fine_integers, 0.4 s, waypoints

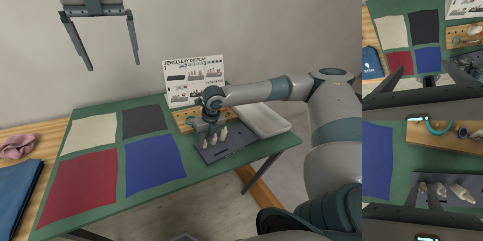R 464 -270 46, 0 0 -100, 1 -100 0, 27. L 611 16 410, 0 0 -100, 0 -100 0, 128. Base. Head -20 43. Camera 133 -30 569, 68 -25 -68, -34 -94 0
46420,-27033,4629,-31367,-182,11,2662,61146,1624,40989,-31393,0,26,12800,0,0,0,-3521,7500

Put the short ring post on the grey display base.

46434,-27028,3917,-31363,-176,13,2072,61190,1620,40986,-31400,-4,28,12800,-1,1,-2,-3521,7497
